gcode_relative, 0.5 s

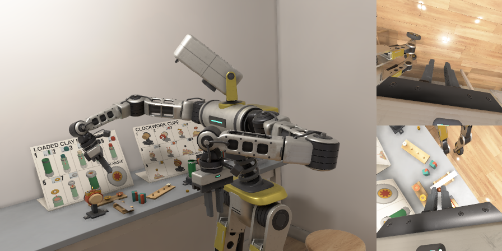R 465 -304 180, -45 11 -88, 24 97 0, 11. L 340 331 192, 0 0 -100, 99 13 0, 25. Base. Camera 843 1194 645, -45 -87 -20, -88 47 -8

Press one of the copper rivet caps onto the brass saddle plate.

T1 G91 G1 X54.3 Y-0.7 Z-19.0 A-0.1 B-0.1 C18.1 S0.2
